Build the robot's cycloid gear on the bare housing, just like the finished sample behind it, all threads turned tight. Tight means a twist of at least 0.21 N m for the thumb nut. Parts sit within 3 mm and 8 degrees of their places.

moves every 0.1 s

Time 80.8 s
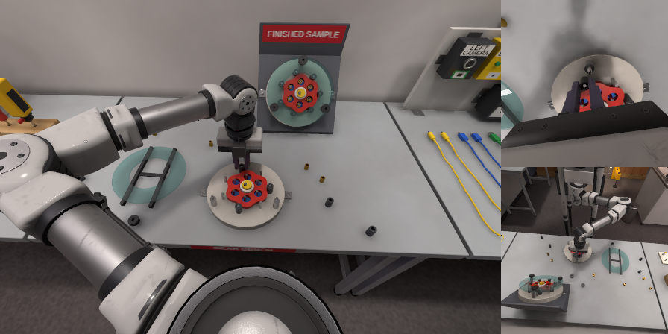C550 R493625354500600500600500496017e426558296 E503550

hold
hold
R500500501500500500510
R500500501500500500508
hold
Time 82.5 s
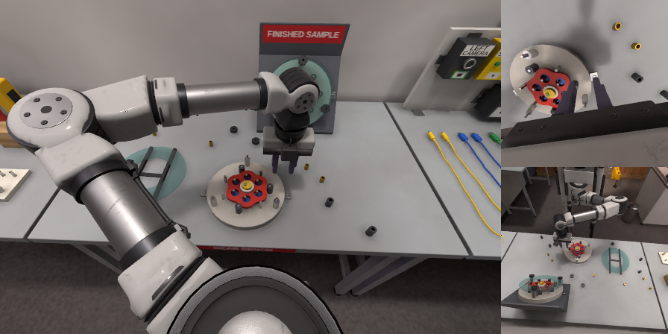C550 R523616342500600500600500496034e438550309 E503550

R550500479
R550500479
R549503479
R546507480
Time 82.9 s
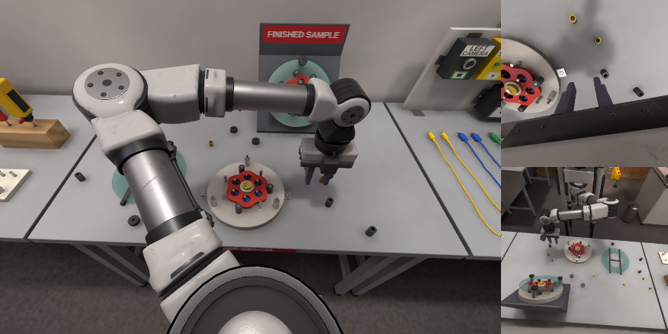C550 R543616334500600500600500496034e453548320 E503550

R537512484
R526517489
R514518494
R506514498
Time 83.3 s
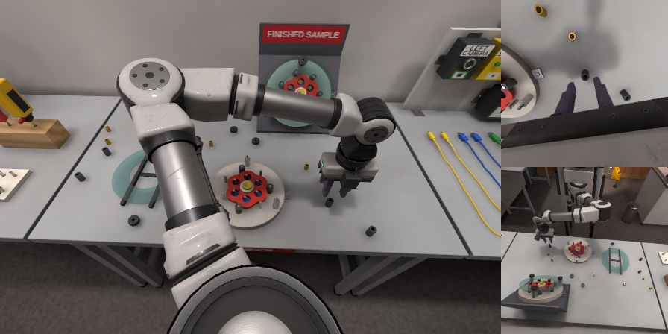C550 R553623330500600500600500496034e464549327 E503550

R502508500
R500503500500500500500
hold
hold
hold
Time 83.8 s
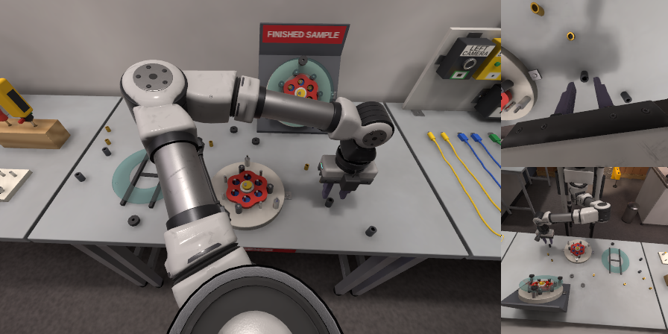C550 R553624330500600500600500496034e464550327 E503550

R500506500
R499513501
R499517500
R500515500
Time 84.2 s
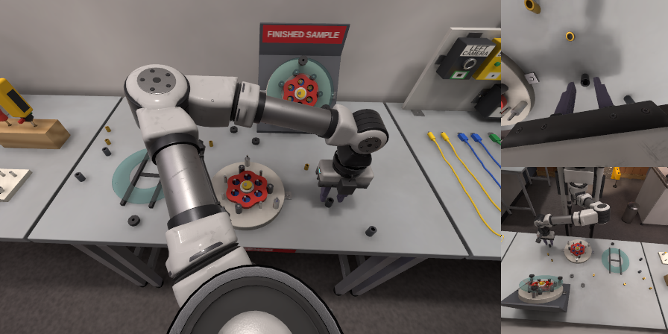C550 R553629330500600500600500496034e465552328 E503550

R500510500
R500506500
hold
R500501500
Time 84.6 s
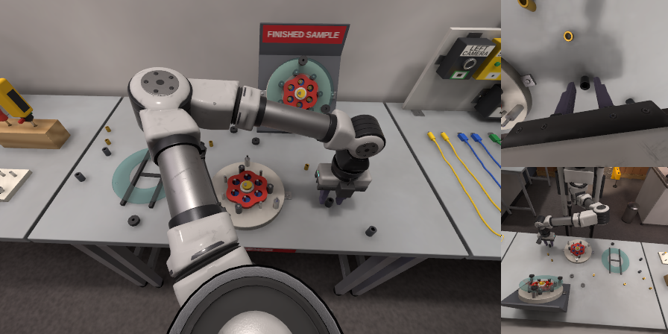C550 R553631330500600500600500496034e465553329 E503550

hold
R500500500500500500466
hold
R500500500
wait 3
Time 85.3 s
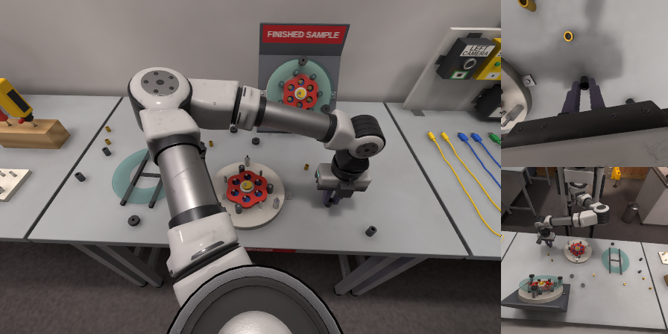C550 R553631330500600500600500496017e465553329 E503550

hold
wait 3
R500491500
R499481500
R497468500
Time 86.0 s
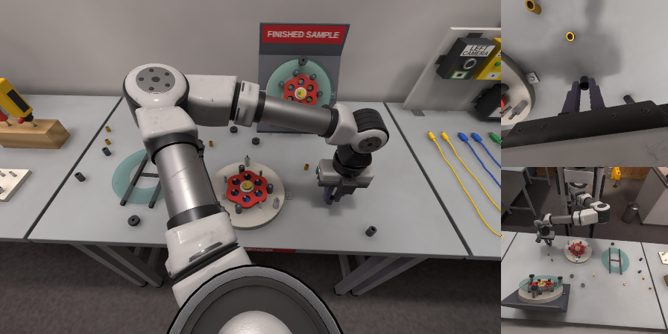C550 R552626330500600500600500496017e464551328 E503550

R492462499e489486490
R478462497
R464468496
R452480495
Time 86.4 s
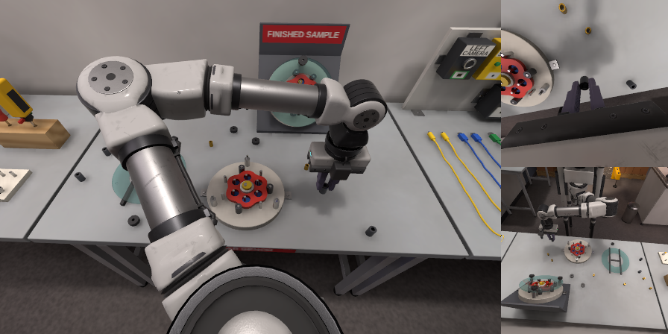C550 R542612329500600500600500496017e455546321 E503550

R446491494
R444498494
R444501494
R447504494
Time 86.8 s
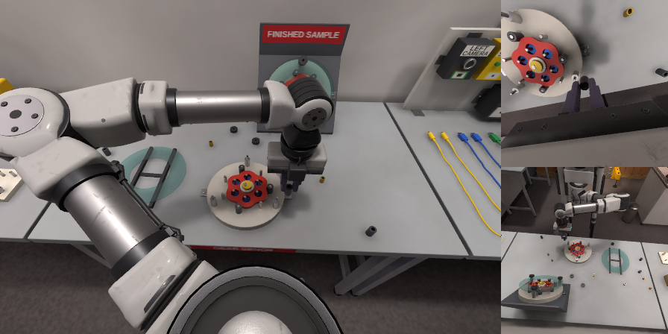C550 R519611326500600500600500496017e435547304 E503550

R452508495e465516459
R465514497
R477517498
R489515499
